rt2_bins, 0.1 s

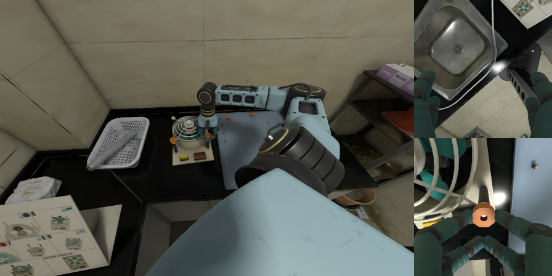R 382 -372 116, -10 11 -99, -75 -66 0, 20, tips 18 -17 131, 19 19 131, -19 6 127, -19 -5 127. L 231 391 369, 0 0 -100, 0 -100 0, 112, tips 19 66 131, 19 -66 131, -19 -66 131, -19 66 131. Base. Head -48 51. Camera 103 -57 638, 42 -46 -78, -74 -67 0

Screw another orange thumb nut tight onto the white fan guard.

0 128 128 128 128 128 128 241 128 114 134 128 148 138 128 138 133 128 119 133 128 128 128 128 128 128 0 128 128 128 128 128 128 128 128 128 128 128 128 128 128 128 128 128
